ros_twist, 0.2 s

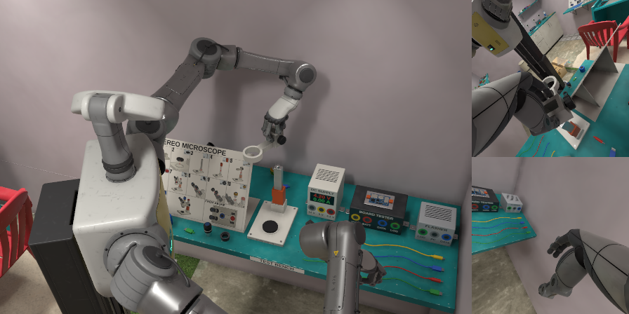R 585 -121 309, 0 0 -100, 100 0 0, 69, tips 12 8 134, 26 94 136, 7 94 135, -11 44 71. L 506 499 354, -2 5 -100, 83 55 1, 34, tips 14 -26 134, 28 -75 136, 6 -76 135, -11 -47 60. Base. Camera 234 -858 1362, 7 78 -62, 99 -14 -7

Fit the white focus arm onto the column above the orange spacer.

right_twist: {linear: {x: 0.000, y: 0.000, z: 0.000}, angular: {x: 0.00, y: 0.00, z: 0.00}}
right_gripper: {position: 0.069}
right_thumb: {thumb_x: 0.000, thumb_y: 0.000, thumb_z: 0.000}
right_index: {index_x: 0.000, index_y: 0.000, index_z: 0.000}
right_middle: {middle_x: 0.000, middle_y: 0.000, middle_z: 0.000}
right_ring: {ring_x: 0.000, ring_y: 0.000, ring_z: 0.000}
left_twist: {linear: {x: 0.011, y: -0.057, z: -0.055}, angular: {x: 0.04, y: 0.02, z: 0.65}}
left_gripper: {position: 0.019}
left_thumb: {thumb_x: 0.000, thumb_y: 0.000, thumb_z: 0.000}
left_index: {index_x: 0.000, index_y: 0.000, index_z: 0.000}
left_middle: {middle_x: 0.000, middle_y: 0.000, middle_z: 0.000}
left_ring: {ring_x: 0.000, ring_y: 0.000, ring_z: 0.000}
cmd_vel: {linear: {x: 0.000, y: 0.000}, angular: {z: 0.00}}
